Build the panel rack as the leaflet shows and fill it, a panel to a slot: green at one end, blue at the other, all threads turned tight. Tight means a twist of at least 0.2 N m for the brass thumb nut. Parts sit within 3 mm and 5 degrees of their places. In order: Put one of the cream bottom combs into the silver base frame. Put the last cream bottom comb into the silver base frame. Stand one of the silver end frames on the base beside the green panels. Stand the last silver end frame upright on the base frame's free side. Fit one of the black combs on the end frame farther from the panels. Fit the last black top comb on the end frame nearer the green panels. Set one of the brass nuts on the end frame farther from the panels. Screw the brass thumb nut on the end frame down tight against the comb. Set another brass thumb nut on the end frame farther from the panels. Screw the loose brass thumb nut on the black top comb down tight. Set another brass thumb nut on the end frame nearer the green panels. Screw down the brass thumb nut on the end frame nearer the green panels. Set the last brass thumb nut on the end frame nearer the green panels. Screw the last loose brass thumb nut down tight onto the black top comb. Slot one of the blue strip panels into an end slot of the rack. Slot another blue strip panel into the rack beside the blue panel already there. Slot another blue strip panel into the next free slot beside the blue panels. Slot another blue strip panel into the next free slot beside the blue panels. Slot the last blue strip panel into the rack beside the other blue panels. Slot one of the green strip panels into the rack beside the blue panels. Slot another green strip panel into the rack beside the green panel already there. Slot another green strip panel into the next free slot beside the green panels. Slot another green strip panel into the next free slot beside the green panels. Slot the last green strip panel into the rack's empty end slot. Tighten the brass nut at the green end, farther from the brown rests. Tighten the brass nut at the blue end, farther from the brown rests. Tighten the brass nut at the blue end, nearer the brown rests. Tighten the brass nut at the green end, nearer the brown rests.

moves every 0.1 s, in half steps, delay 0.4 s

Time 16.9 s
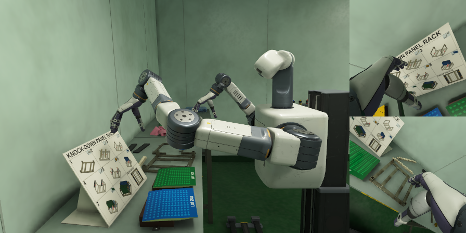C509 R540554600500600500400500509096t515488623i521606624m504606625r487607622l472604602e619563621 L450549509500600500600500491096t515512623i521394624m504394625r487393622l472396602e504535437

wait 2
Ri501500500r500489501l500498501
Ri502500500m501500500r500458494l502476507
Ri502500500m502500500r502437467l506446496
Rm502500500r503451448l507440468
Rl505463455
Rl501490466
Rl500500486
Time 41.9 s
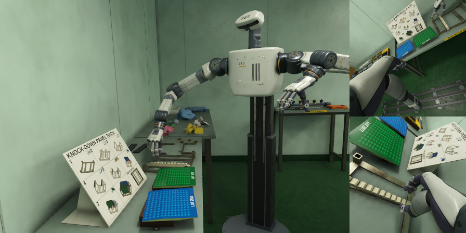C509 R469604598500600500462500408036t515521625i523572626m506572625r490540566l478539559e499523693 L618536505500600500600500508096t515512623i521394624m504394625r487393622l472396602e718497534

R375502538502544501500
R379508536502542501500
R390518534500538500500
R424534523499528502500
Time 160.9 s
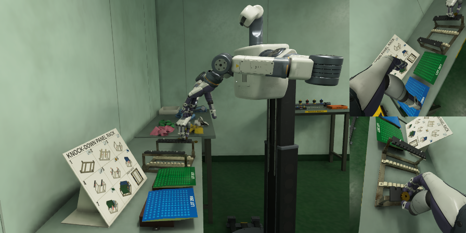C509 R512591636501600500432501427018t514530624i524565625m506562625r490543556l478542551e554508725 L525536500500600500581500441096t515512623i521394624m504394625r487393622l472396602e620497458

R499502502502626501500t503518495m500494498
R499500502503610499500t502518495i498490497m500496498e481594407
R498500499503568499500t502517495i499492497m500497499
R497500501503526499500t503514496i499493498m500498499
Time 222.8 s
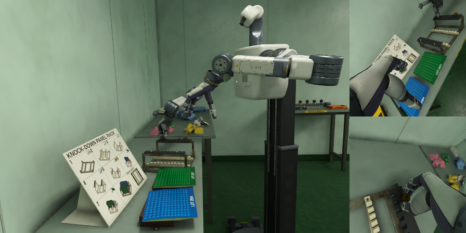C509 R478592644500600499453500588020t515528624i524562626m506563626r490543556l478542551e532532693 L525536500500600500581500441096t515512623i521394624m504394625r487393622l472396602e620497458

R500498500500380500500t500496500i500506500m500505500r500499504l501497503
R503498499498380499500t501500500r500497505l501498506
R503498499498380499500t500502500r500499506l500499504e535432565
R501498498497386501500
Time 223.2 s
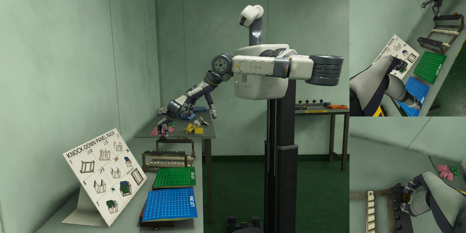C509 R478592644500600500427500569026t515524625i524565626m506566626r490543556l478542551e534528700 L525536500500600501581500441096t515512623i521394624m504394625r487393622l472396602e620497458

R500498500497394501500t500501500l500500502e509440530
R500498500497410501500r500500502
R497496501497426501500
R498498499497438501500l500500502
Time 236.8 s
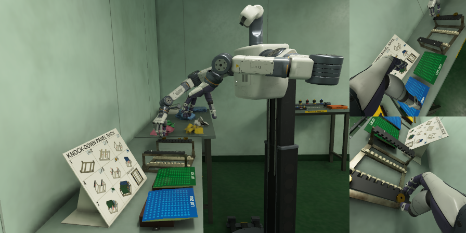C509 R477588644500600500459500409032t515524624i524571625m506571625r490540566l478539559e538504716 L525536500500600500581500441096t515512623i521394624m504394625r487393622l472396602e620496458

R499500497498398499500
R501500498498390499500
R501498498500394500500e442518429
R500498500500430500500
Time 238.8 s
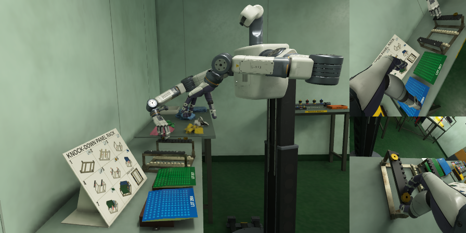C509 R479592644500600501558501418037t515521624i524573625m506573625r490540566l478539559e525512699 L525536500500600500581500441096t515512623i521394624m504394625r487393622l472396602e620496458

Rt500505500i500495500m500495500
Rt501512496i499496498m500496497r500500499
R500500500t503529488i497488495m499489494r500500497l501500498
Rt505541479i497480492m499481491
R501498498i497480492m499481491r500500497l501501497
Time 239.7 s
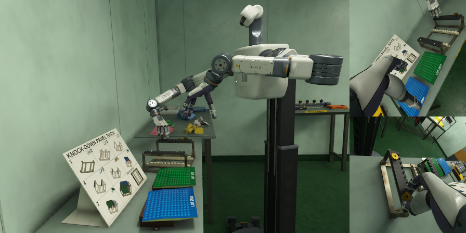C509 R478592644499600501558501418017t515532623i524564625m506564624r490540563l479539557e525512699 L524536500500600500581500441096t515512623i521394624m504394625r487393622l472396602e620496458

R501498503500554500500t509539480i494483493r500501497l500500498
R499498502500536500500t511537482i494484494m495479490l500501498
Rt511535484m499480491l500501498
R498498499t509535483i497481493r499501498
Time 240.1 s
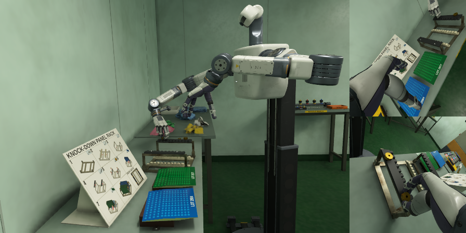C509 R479592644500600500541500409016t511531623i526561624m511565625r490540560l479540554e527511702 L525536500500600501581500441096t515512623i521394624m504394625r487393622l472396602e620496458

Ri498480492m501483492l500501499
Rt504535483m500484492r500501499
Rt503534484i497481492r500502499
Rt503533485i496482493m501485493
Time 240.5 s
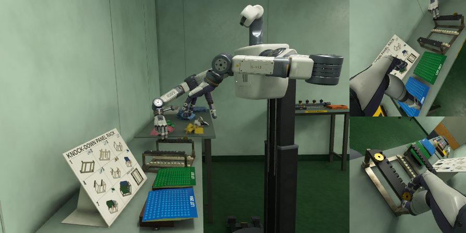C509 R478592644500600500521500402017t516531624i523564625m504563625r490541557l478541552e531510707 L525536501500600500581500441096t515512623i521394624m504394625r487393622l472396602e620497458

R503498499
Rm501486493
hold
hold
Rt502533485
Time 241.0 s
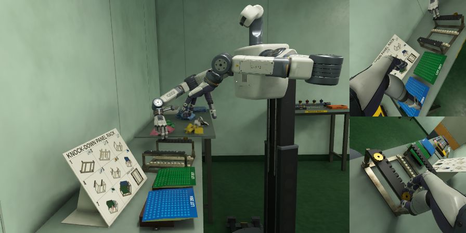C509 R478592644500600500521500402017t517531624i525563625m505563624r490543556l478542551e531510707 L525536501500600500581500441096t515512623i521394624m504394625r487393622l472396602e620497458

hold
hold
hold
hold
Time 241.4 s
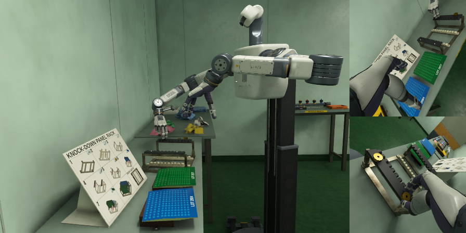C509 R479592644500600500521500402017t517531624i524563625m506563624r490543556l478542551e531510707 L525536500500600500581500441096t515512623i521394624m504394625r487393622l472396602e620497458

hold
Rt502518494i498491497m499492497
Rt501500500i500499500m500499500
Rt500498500i500502500m500502500
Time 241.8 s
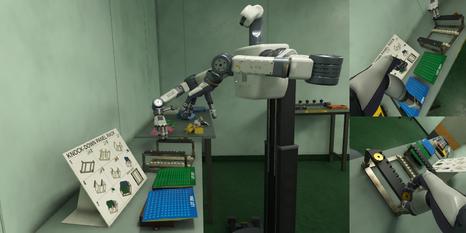C509 R479592644500600500521500402017t515531624i524563625m506564625r490543556l478542551e531510707 L525536500500600500581500441096t515512623i521394624m504394625r487393622l472396602e620497458

Rt500497500i500504500m501504500
Rt500493500i500508500m500508500r500499502l500499501
Rt500493500i500506500m500508500r500496503l500500503
Rt500496500i499503500m500503500r500499505l500499503
Rr500499504l501498506
Rt500501500m500498500r500501505l501499503
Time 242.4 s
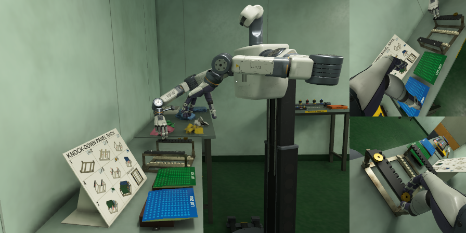C509 R479592644500600500521500402023t515528624i524566625m506566625r490543556l478542551e531510707 L525536500500600500581500441096t515512623i521394624m504394625r487393622l472396602e620497458

Rr500499505l500500503
R500500500500490500500r500499503l500500502
R500500500500474500500r500500502
R500500500500470500500r500500501
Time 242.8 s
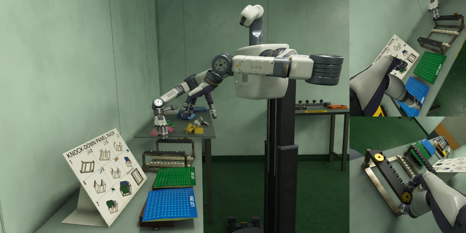C509 R479592644500600500521500402034t515522624i524571625m506572625r490541561l478540555e531510707 L525536500500600500581500441096t515512623i521394624m504394625r487393622l472396602e620497458

R500500500500482500500
R500500500500494500500l501499501
hold
hold
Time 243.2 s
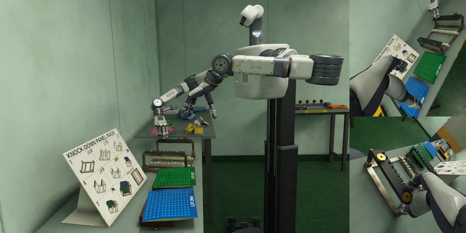C509 R479592644500600500529500404033t515523624i523571625m506571625r490540565l478540559e530511706 L525536500500600500581500441096t515512623i521394624m504394625r487393622l472396602e620497458

hold
hold
R498502499
R497502501
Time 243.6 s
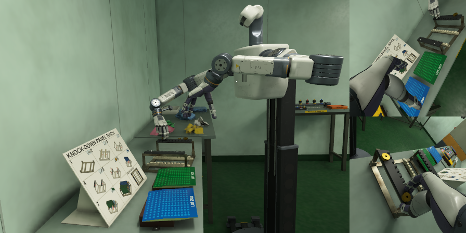C509 R479592644500600500537500407033t515523624i523571625m506571625r490540566l479539560e529511704 L525536500500600500581500441096t515512623i521394624m504394625r487393622l472396602e620497458

hold
R500500500
hold
hold
R499500497t500511500i500489500m500490500
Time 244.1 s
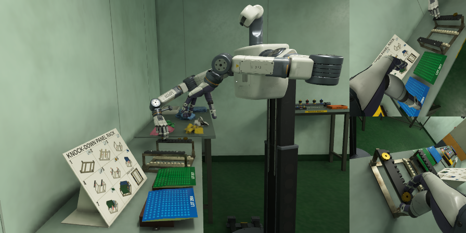C509 R479592644500600500537500407033t515523624i523571625m506571625r490540566l479539560e529511704 L525536500500600500581500441096t515512623i521394624m504394625r487393622l472396602e620497458

R500498493500498500500t500509498i500495499m500496499r500500499l500500499
Rt500502500i500497500m500497500r500500501l500501500
R499498497500500500500t500507499i500495499m500496499r500501500
Rt502524492i498486496m499487495r500501498l500500498
Rt504539482i497480492m499481491r500500497l500500497
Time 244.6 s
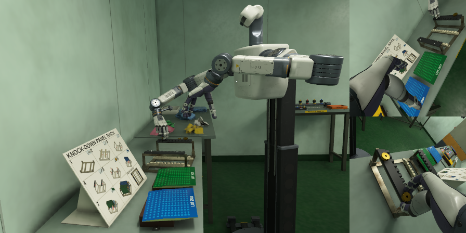C509 R479592644500600500537500407023t515528624i524566626m506566625r490540566l479539560e529511704 L525536500500600500581500441096t515512623i521394624m504394625r487393622l472396602e620497458

Rt505542478i497479491m499480490r500500497
R500498500499504502500i497478491m499480490r500500497l501501498
R502498501499522502500r500500497l501501498
R501498503500542500500r500500497l501501498e523488530
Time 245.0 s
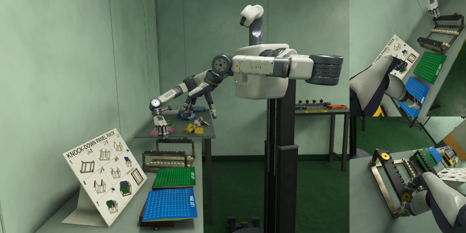C509 R479592643500600500537500407019t516530624i524563625m506564625r490541565l479539558e529511704 L525536500500600500581500441096t515512623i521394624m504394625r487393622l472396602e620497458

R501498503500556500500r500500497l500500498
R499498502500554500500
R500498500500536500500t505538480r500501497l500500498
hold
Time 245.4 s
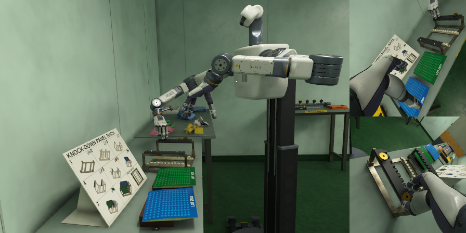C509 R479592643500600500528500404016t515532623i525563625m504563624r490541561l479540555e530511705 L525536500500600500581500441096t515512623i521394624m504394625r487393622l472396602e620497458

Rt504537481m502481491l500501498
Rt504536482r499501499
hold
Rt504535483i495480492m500481491r499501499l500501499
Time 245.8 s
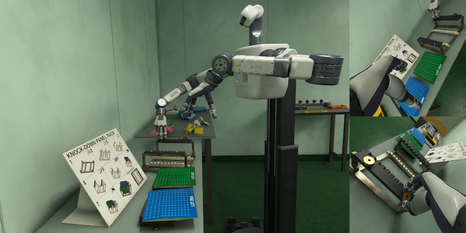C509 R479592644500600500498500400016t515532623i525563625m503563624r490541558l479540553e535509711 L525536500500600500581500441096t515512623i521394624m504394625r487393622l472396602e620496458

Rt504534483m500482491r500501499
R502498501t503534484m500483492
Rt503533484i497480492
hold
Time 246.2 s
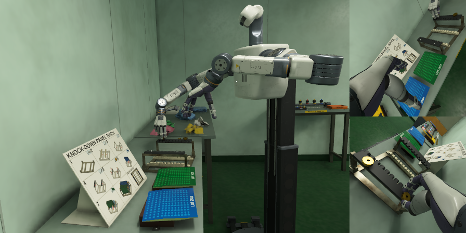C509 R478592644500600500498500400016t515532623i525563625m506564625r490542557l478541551e535509711 L525536500500600500581500441096t515512623i521394624m504394625r487393622l472396602e620496458

hold
hold
hold
hold
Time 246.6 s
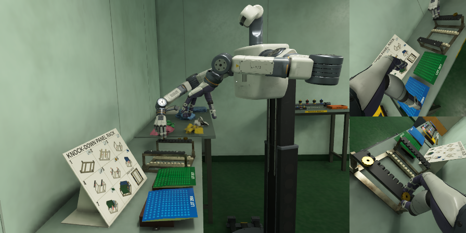C509 R479592644500600500498500400017t515531623i525563625m506563625r490543556l478542551e535509711 L525536500500600500581500441096t515512623i521394624m504394625r487393622l472396602e620496458

Rt505533485
hold
Rm499484493
R500498500500508500500t505532486i495481493
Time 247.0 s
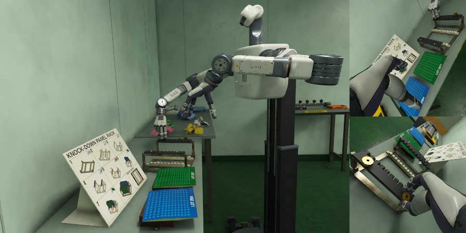C509 R479592644500600500498500400017t515531623i526563625m506563625r490543556l478542551e535509711 L525536500500600500581500441096t515512623i521394624m504394625r487393622l472396602e620496458

R500498500500528500500e510484514
R502498501500546500500
R501498503502556501500
R500498500500550500500
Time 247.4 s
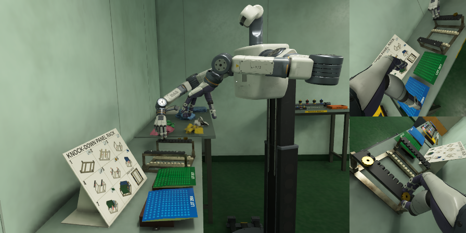C509 R479592644500600500498500400017t515531623i526563625m506563625r490543556l478542551e535509711 L525536500500600500581500441096t515512623i521394624m504394625r487393622l472396602e620496458

R500498500500532500500
hold
Rt506531486i496483493m500485493
hold
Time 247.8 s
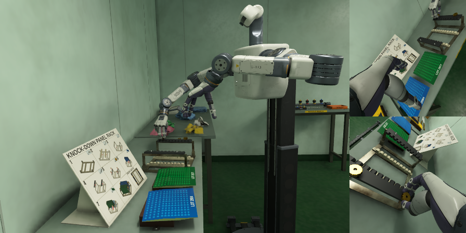C509 R479592644500600501467501406017t514531624i525562625m505563625r490543556l478542551e537505715 L525536500500600500581500441096t515512623i521394624m504394625r487393622l472396602e620496458

hold
R500498500500512500500t506533485i496481492m500484493
R499498502500528500500t506534484
R499498502500536500500
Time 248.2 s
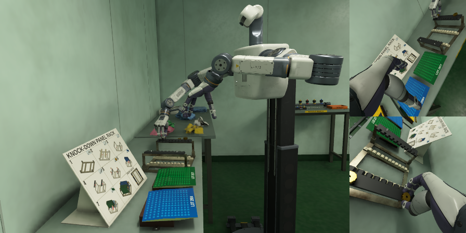C509 R479592644500600500459500409017t514531624i524562625m505563625r490543556l478542551e538504716 L525536500500600500581500441096t515512623i521394624m504394625r487393622l472396602e620496458

R500498500500538500500t506536483i497480492m500483492
R500498500500536500500
R500498500500538500500
R499498502500528500500
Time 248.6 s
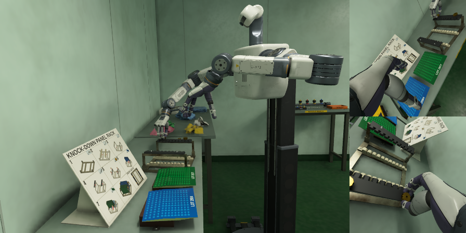C509 R479592644500600500448500415017t515531624i523563625m505563625r490543556l478542551e539503716 L525536500500600500581500441096t515512623i521394624m504394625r487393622l472396602e620496458

hold
hold
R498498499
hold
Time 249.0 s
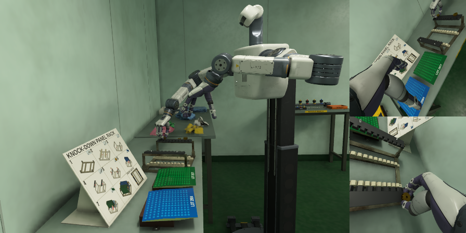C509 R479592644500600500429500430017t514530624i522563625m505563625r490543556l478542551e540503717 L525536500500600500581500441096t515512623i521394624m504394625r487393622l472396602e620496458

R500498500500508500500
R499500502501528498500
R499500502503548499500e502518497
R500498500502556501500
R497498501500552500500
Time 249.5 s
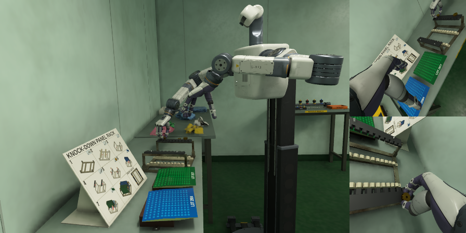C509 R479592644500600500427500432017t514530624i522563625m506563625r490543556l478542551e541504718 L525536500500600500581500441096t515512623i521394624m504394625r487393622l472396602e620496458

R497498501500534500500
Rt510535484i499481493m500484493
hold
Rt511534485i498483493m499485493
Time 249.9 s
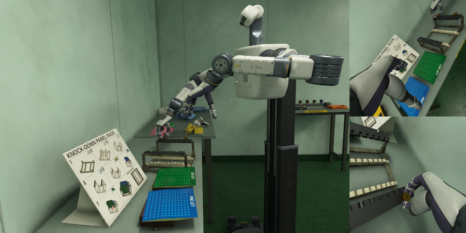C509 R479592644500600500410500457017t512530624i522563625m506563625r490543556l478542551e541507717 L525536500500600500581500441096t515512623i521394624m504394625r487393622l472396602e620497458

Rt510531487i497484494m499486494
R499498502500512500500t510529488i497485494m499487494
R499498502500530500500i497486494
R500498500500540500500t510528489m499488495
R500498500500544500500
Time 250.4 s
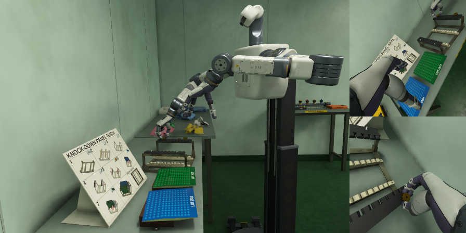C509 R479592644500600500406500466017t512530624i524561625m507563625r490543556l478542551e541509717 L525536500500600500581500441096t515512623i521394624m504394625r487393622l472396602e620497458

R500498500500532500500t511531487i497485494m499486494
R499498502500516500500t512533486m498485493
Rt513534485i497484494m498484493
Rt514534485
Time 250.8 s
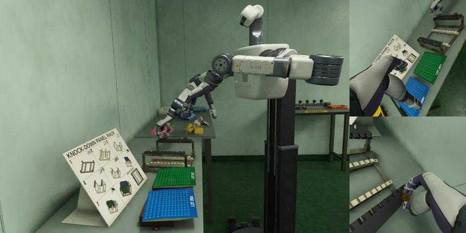C509 R479592644500600500402500481017t512530624i524561625m507564625r490543556l478542551e541511716 L525536500500600500581500441096t515512623i521394624m504394625r487393622l472396602e620497458

hold
Rt510523492i497490496m500489495
Rt502506499i499498499m500497499
Rt500499500i500502500m500502500
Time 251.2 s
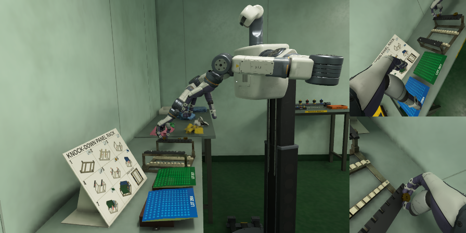C509 R479592644500600500400500495017t511530624i524561625m506564625r490543556l478542551e540513714 L525536500500600500581500441096t515512623i521394624m504394625r487393622l472396602e620497458

Rt500497500i500504500m499504500
R500500500t501494499i500507500m500507500r500500501l500500501
Rt503494500i499508500r500499504l500498504
Rt503496500i499505500m500503500l501497504
Rt503499501r500498506l500499503
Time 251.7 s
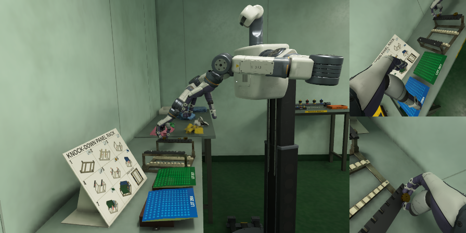C509 R478591644500600500400500495020t510528624i525562625m507565625r490543556l478542551e540513714 L525536500500600500581500441096t515512623i521394624m504394625r487393622l472396602e620497458

Rr500500504l501498503
Rt501501500r500500504l501498503
R501500498500488500500i500500501r500500502l501499503
R501500498501450498500r500500502
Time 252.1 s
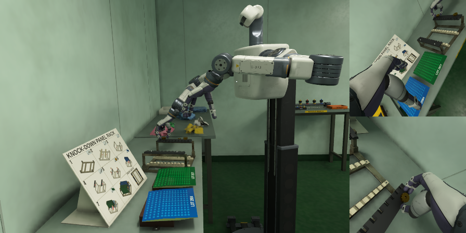C509 R478591644500600500400500496034t513522624i524571625m507571625r490542559l478540554e540513714 L525536500500600500581500441096t515512623i521394624m504394625r487393622l472396602e620497458

R502500501501416498500r500500502e508450524
R501498503500408500500r500499501l500501501
R499496502497416501500r500499501
R498496499497432501500l500500501
